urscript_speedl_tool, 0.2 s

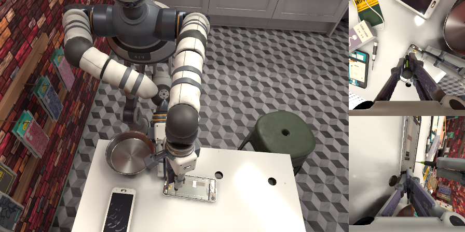R -15 722 314, 5 56 -83, 4 -83 -56, 0. L 20 654 262, -2 99 -15, -40 13 91, 10. Camera 745, 2 81 59, 100 -2 0

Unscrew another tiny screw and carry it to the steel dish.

speedl(in_tool([0.000, -0.004, 0.003, 0.00, 0.00, 0.00]), a=5) # right
rq_move(255) # right
speedl(in_tool([0.003, 0.000, -0.002, 0.00, 0.00, 2.05]), a=5) # left
rq_move(254) # left
